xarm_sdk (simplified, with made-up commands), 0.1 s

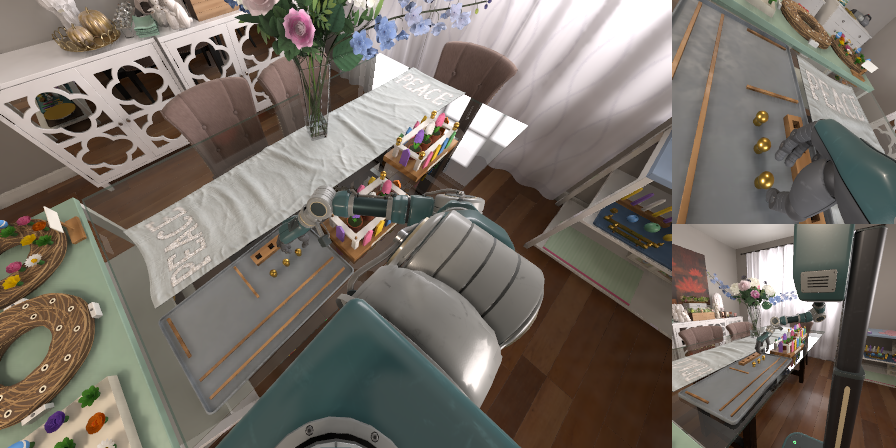R 404 -178 70, -1 0 -100, 52 85 0, 34, tips 15 22 125, 24 70 125, 6 71 125, -10 40 66, -22 39 59. Base. Head -46 60. Camera 98 -53 754, 34 -35 -87, -72 -69 0
arm.set_servo_cartesian([403.5, -178.0, 69.9, -179.9, -0.5, 148.7])
arm.set_gripper_position(297)
arm.move_thumb(14.8, 22.3, 124.7)
arm.move_index(23.8, 70.5, 125.5)
arm.move_middle(6.0, 71.2, 125.0)
arm.move_ring(-10.4, 40.1, 66.4)
arm.move_little(-21.7, 39.4, 59.4)
base.move(0.0, 0.0, 0.0)
head.move(-46.0, 60.2)

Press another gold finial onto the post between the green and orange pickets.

arm.set_servo_cartesian([404.1, -178.2, 69.0, -179.9, -0.5, 148.7])
arm.set_gripper_position(295)
arm.move_thumb(15.0, 22.0, 124.7)
arm.move_index(23.8, 70.1, 125.5)
arm.move_middle(6.0, 71.3, 125.0)
arm.move_ring(-9.9, 39.9, 65.8)
arm.move_little(-21.3, 38.8, 58.7)
base.move(0.1, 0.0, 0.0)
